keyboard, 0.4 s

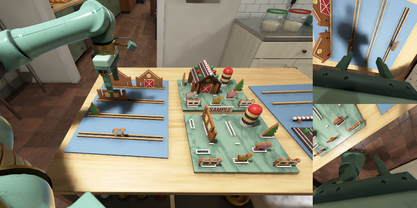R 374 285 85, 0 100 1, 95 1 -32, 55. L -160 308 444, 0 100 -1, -5 -1 -100, 70. Base. Head 34 43. Camera 464, 0 68 73, 100 0 0

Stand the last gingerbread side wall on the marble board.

L> a36 f32 w27 e1
